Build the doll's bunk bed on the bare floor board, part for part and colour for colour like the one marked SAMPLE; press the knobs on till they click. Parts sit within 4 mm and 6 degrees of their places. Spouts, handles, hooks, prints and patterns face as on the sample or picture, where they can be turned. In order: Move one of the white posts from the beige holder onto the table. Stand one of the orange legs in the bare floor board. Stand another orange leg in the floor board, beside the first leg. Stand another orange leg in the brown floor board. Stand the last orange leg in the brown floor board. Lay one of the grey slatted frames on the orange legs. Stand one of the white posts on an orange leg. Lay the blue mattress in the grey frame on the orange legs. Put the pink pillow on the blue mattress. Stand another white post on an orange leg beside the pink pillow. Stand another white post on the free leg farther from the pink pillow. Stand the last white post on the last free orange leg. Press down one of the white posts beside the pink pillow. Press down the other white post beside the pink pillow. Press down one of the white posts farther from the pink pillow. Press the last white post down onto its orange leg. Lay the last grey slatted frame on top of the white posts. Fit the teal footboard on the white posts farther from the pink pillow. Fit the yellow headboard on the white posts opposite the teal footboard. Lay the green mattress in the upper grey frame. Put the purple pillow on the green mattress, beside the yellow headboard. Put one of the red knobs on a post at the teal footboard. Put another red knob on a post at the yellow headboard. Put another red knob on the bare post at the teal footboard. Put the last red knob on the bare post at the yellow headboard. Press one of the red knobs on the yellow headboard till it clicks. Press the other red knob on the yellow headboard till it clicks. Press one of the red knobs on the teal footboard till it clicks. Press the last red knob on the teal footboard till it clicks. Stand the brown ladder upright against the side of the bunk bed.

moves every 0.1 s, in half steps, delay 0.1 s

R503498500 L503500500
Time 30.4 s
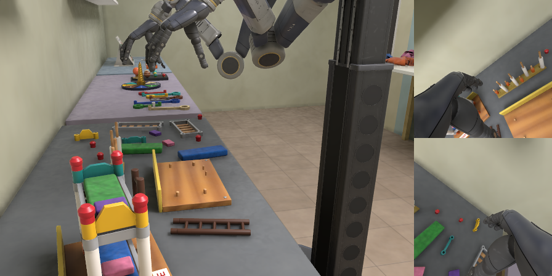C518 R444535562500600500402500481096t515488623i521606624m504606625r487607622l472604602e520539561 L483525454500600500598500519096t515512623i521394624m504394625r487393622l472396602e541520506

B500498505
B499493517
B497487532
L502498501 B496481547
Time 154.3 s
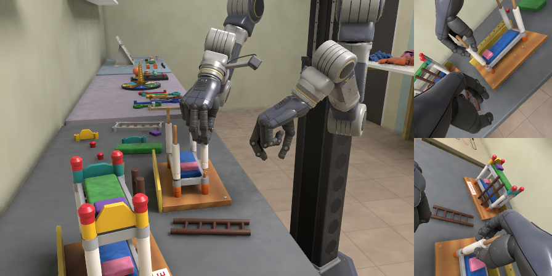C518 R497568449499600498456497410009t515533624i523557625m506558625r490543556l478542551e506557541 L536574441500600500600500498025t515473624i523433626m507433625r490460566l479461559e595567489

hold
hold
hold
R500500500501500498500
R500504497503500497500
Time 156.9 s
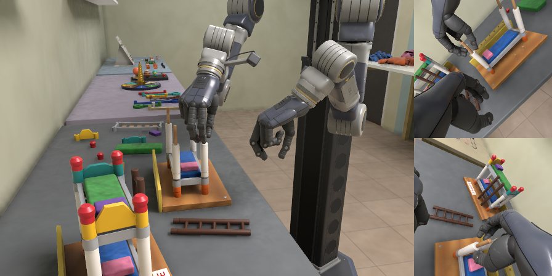C518 R497561449500600499456499410025t515526624i523566625m506567625r490541561l478540555e504553537 L536574441500600500600500498025t515473624i523433626m507433625r490460566l479461559e595567489

R502448501r500500502l500500502
R503464503m501500500
R502482504r500500502
Rr500500502l500500501
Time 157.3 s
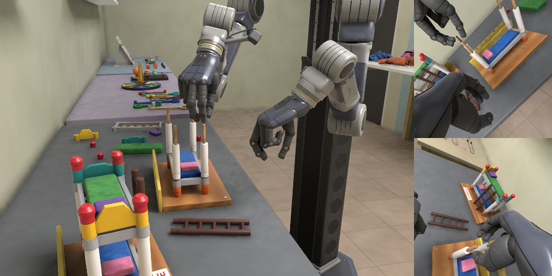C518 R497551449500600499456499410025t515526624i524567625m506567625r490541564l478540558e502550533 L536574441500600500600500498025t515473624i523433626m507433625r490460566l479461559e595567489

hold
Rr500499501
Rr500499501
Rl501499501
hold
R499500502
hold
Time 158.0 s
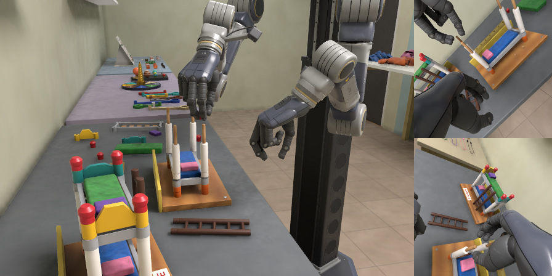C518 R497551449500600499456499410025t515526624i524567625m507567625r490540566l479539559e502550533 L536574441500600500600500498025t515473624i523433626m507433625r490460566l479461559e595567489

hold
hold
Rt505502500i501505501
Rt527513498i502523501m500512503r500500505l500500501
Rt547533485i503553491m500542503r498510535l500500514
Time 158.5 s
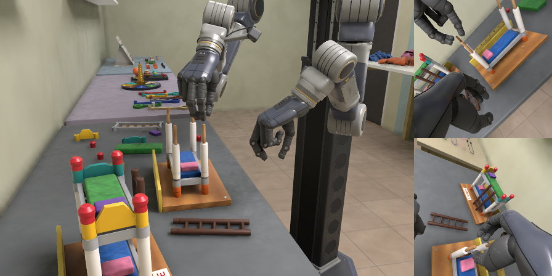C518 R497552449500600499456499410026t517527625i524569626m507567625r490540566l479539559e502550533 L536574441500600500600500498025t515473624i523433626m507433625r490460566l479461559e595567489

Rt547551469i502562479m498571488r494552554l492521540
Rt523559457i501550475m498569477r492595533l481563538
Rt496550461i500527480m498542478r494596498l480582511
Rt488529477i500512489m499516487r497560477l487561491
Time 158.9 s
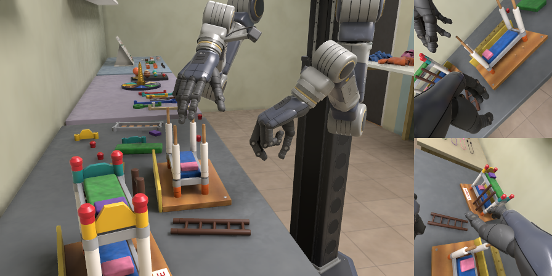C518 R497552449500600499456499410036t567590584i527638603m505646610r483624615l463592604e502550533 L536574441500600500600500498025t515473624i523433626m507433625r490460566l479461559e595567489

Rt494511490i499501499m499502497l496523488
Rt498494504i493478518m499481512r500496503l500502498
Rt494479512i490445529m499433517r503451521l502482510
Rt482464513i492420523m501403486r506408503l511441507
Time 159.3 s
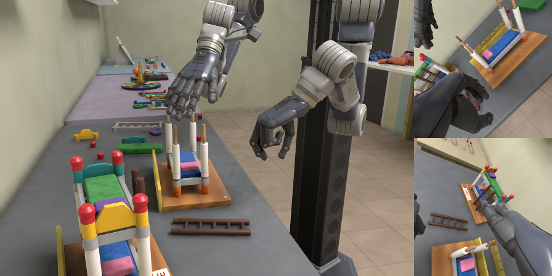C518 R497552449500600499456499410013t558595582i520621617m504626621r483631610l460613594e502550533 L536574441500600500600500498025t515473624i523433626m507433625r490460566l479461559e595567489

Rt470455502i497428508m502418459r507408464l517425479
Rt469461494m503459455r505444451l514442463
Rt481476494r502483465l509478462
Rt490489497i500495498m500498493r501498489l504498481
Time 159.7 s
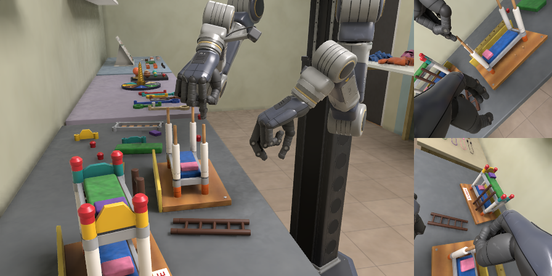C518 R497552449500600499456499410000t529551585i517552626m506544581r490540576l476539572e502550533 L536574441500600500600500498025t515473624i523433626m507433625r490460566l479461559e595567489

Rt496498497i500497499m500499495r501499494
R500500503497498500500t497498498r500501495
R500500506492498501500t498499498i500499500m500500497l500500499
R499500507483500501500i500499500
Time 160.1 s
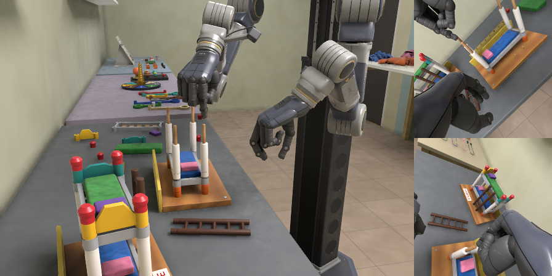C518 R497552449500600496456496410000t521545581i517549625m506543575r490540567l478539560e502551534 L536574441500600500600500498025t515473624i523433626m507433625r490460566l479461559e595567489

R499500510476500503500r500500499
R499502510475498502500
R499506507480498501500
R499506504489500501500
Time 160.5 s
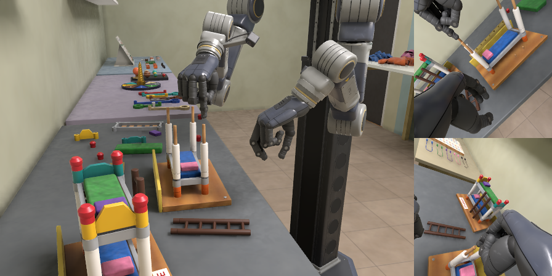C518 R496552450499598480457481412000t521545580i517548625m506543575r490540566l478539560e506557543 L536574441500600500600500498025t515473624i523433626m507433625r490460566l479461559e595567489

R500506503 L500500500
hold
hold
hold
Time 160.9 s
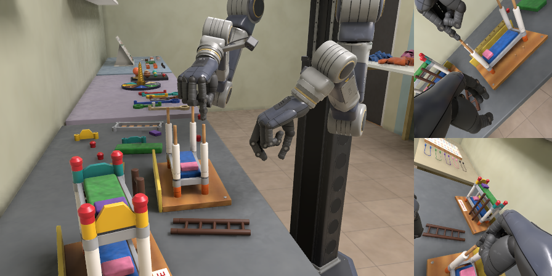C518 R496553450499598478457480412000t521545580i517548625m506543575r490540566l478539560e507558544 L536574441500600500600500498025t515473624i523433626m507433625r490460566l479461559e595567488

R500508500
R500516497498500499500
R500520500
R503520503
R505524504
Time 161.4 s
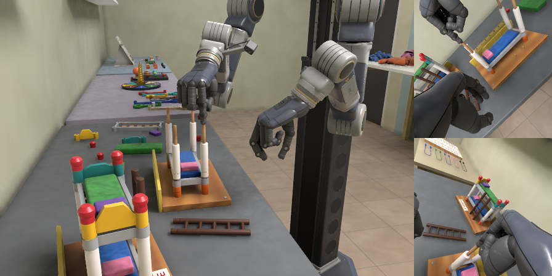C518 R496556449499597477457479412000t521545580i517547624m506543575r490540566l478539560e508559546 L536574441500600500600500498025t515473624i523433626m507433625r490460566l479461559e595567488

R505528507
R503524505
R502522504i500502501
R502512504
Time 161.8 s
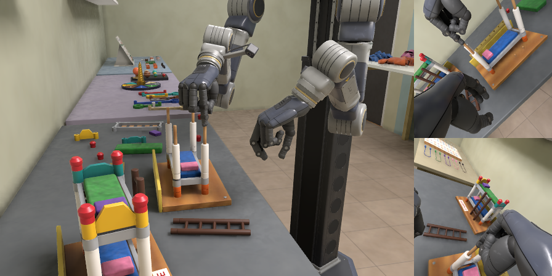C518 R497557449499597475457477413000t521544580i517546624m506543575r490540566l478539560e509560547 L536574441500600500600500498025t515473624i523433626m507433625r490460566l479461559e595567488

R502500504
R502490501i499502501
R502480501
R503482503
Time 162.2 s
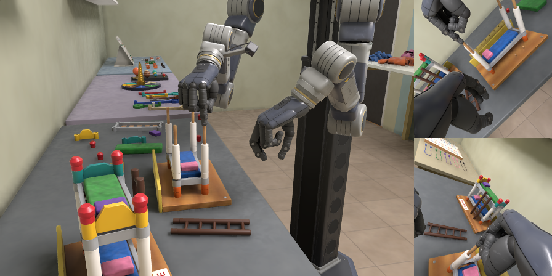C518 R497556449499597478457480412000t521544580i517549625m506543575r490540566l478539560e508559545 L536574441500600500600500498025t515473624i523433626m507433625r490460566l479461559e595567488

Ri500499500
hold
hold
R486494498
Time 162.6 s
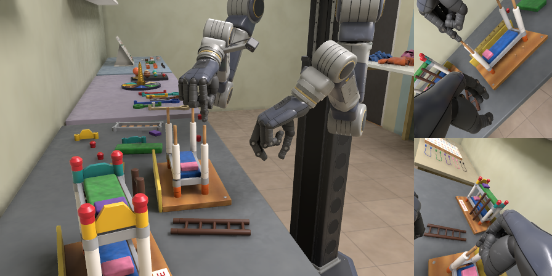C518 R497554450499597478457479412000t521544580i517547624m506543575r490540566l478539560e508559545 L536574441500600500600500498025t515473624i523433626m507433625r490460566l479461559e595567488

R467490495
R441490491
R425492488
R434496491e470484495
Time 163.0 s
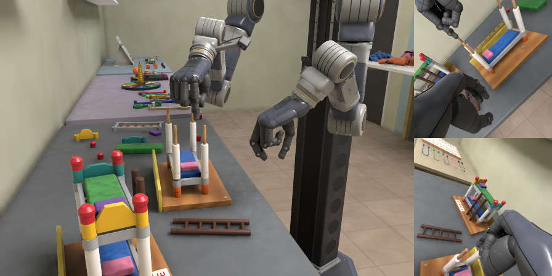C518 R488553448499597478457480412000t521544580i517547624m506543575r490540566l478539560e503556543 L536574441500600500600500498025t515473624i523433626m507433625r490460566l479461559e595567488

R457500495499500502500
R482502500
R497502500
hold
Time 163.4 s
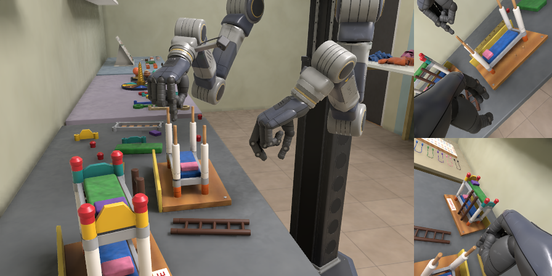C518 R479553446499597477457479412000t521545580i517547624m506543575r490540566l478539560e501555543 L536574441500600500600500498025t515473624i523433626m507433625r490460566l479461559e595567489

hold
hold
R503508503
R506516502
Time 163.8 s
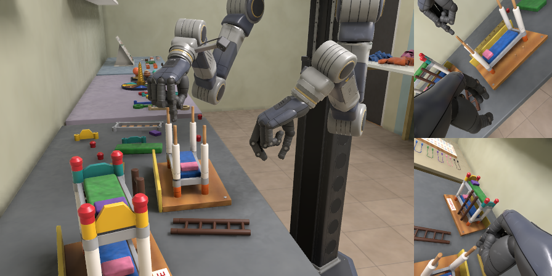C518 R480554446499597477457479412000t521545580i517547624m506543575r490540566l478539560e501555543 L536574441500600500600500498025t515473624i523433626m507433625r490460566l479461559e595567488

R503520503502500501500
R503522503
R502526504
R502532504
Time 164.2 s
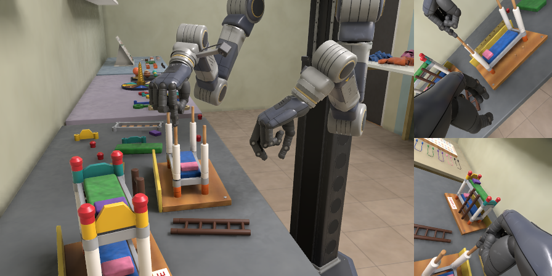C518 R480557446498597477457478412000t521545580i518546624m506543575r490540566l478539560e502556544 L536574441500600500600500498025t515473624i523433626m507433625r490460566l479461559e595567488

R500526503
R502524504
R500514503
R500502503
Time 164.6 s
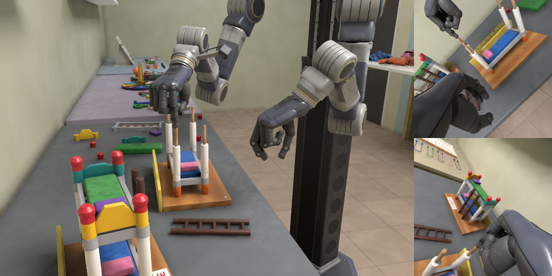C518 R480557446498597476457477412000t521544580i518545624m506543575r490540566l478539560e503557545 L536574441500600500600500498025t515473624i523433626m507433625r490460566l479461559e595567488

R502490501i499503501
R503482503
R503482503i500502501
hold
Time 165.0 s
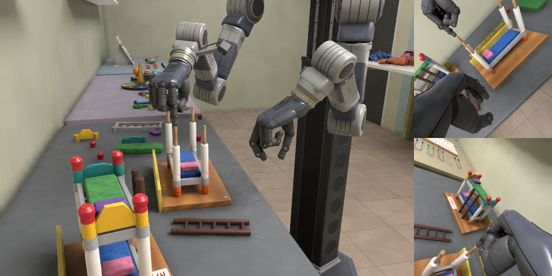C518 R480555446498598478457479412000t521544580i517548625m506543575r490540566l478539560e501556543 L536574441500600500600500498025t515473624i523433626m507433625r490460566l479461559e595567488

hold
Ri500499500
R500500503
R500504503498502499500
R502510504
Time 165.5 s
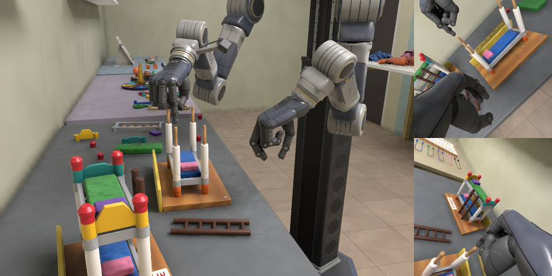C518 R480554446498598478457479412000t521545580i517548624m506543575r490540566l478539560e502556544 L536574441500600500600500498025t515473624i523433626m507433625r490460566l479461559e595567488

R502512504
R500510503500500500500
R498506499
R498504499
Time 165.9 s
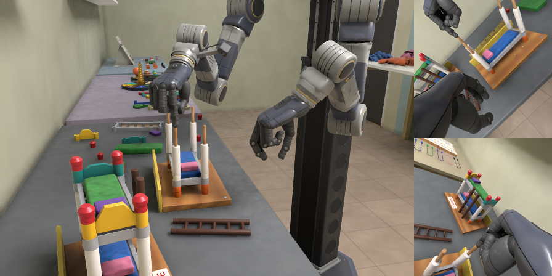C518 R480557447499597477456479412000t521545580i517548624m506543575r490540566l478539560e503556545 L536574441500600500600500498025t515473624i523433626m507433625r490460566l479461559e595567488

hold
R500500500
R502492501
R502482501
